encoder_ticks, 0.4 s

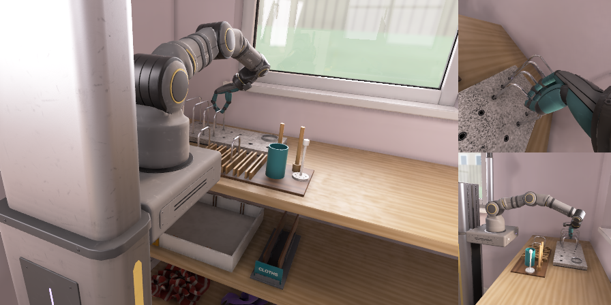R joints 0 66 -9 45 53 83 -115, 590 96 114, 1 13 -99, -12 98 13, 5, tips 14 31 103, 18 49 104, 4 48 102. Torso joints 586. Base. Camera -443 -360 388, 87 34 -37, 39 -92 6
2043,2794,1942,2565,2650,2995,743,5,14,31,103,18,49,104,4,48,102,586,0,0,2048

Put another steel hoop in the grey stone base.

2043,2794,1942,2566,2650,2995,743,12,12,27,104,18,52,105,4,52,104,586,0,0,2048
